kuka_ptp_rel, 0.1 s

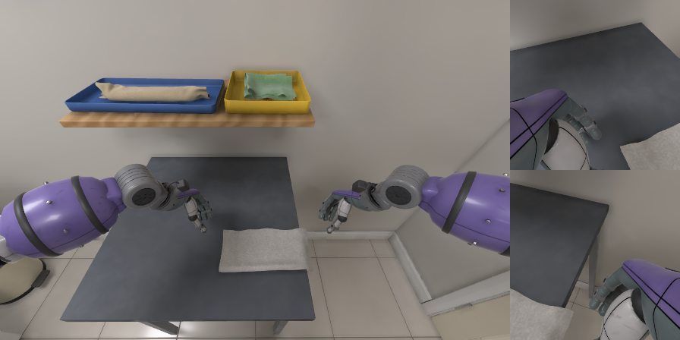R joints 82 65 -81 106 72 -47 53, 457 -204 67, -32 40 -86, 94 1 -35, 40, tips 15 19 124, 21 75 125, 4 74 125, -12 75 122. L joints 71 55 -66 108 60 -58 62, 461 140 67, -31 -41 -86, -94 -1 35, 40, tips 15 -19 125, 21 -74 125, 4 -75 125, -13 -74 121. Torso joints 436. Base. Head 0 45. Camera 166 0 561, 71 0 -70, 0 -100 0

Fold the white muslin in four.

R: PTP_REL {A1 -0.42, A2 0.16, A3 0.10, A4 -1.04, A5 2.78, A6 1.22, A7 -4.21}
R: GRIP(40.0)
L: PTP_REL {A1 0.03, A2 -0.07, A3 -0.21, A4 0.22, A5 -0.12, A6 0.34, A7 -1.56}
L: GRIP(39.9)
